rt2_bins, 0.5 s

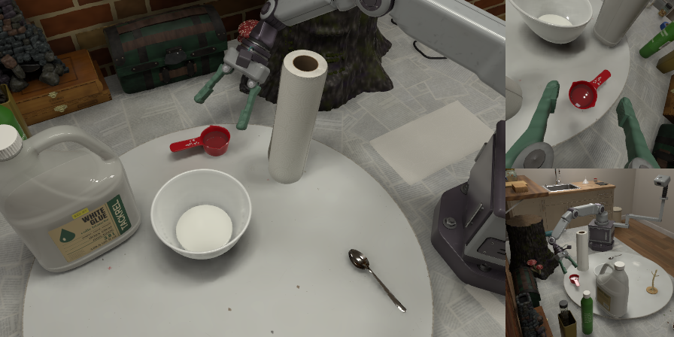R 575 -50 92, 29 68 -67, 95 -29 12, 94. Camera 296 572 777, 20 -58 -79, -94 -33 1

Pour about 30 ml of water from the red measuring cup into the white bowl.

0 132 141 92 131 128 134 28
